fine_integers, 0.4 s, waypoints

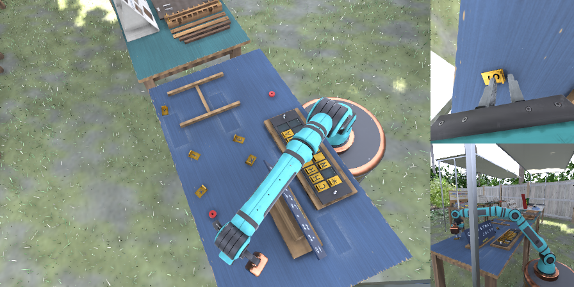R 966 205 884, 0 0 -100, -96 -28 0, 24. Base. Camera 1014 324 1918, -22 -44 -87, -80 60 -10
96574,20465,88402,-25168,18797,39,2441,0,0,0

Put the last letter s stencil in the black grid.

96616,20430,87067,-25217,18833,-63,2441,-10,5,0
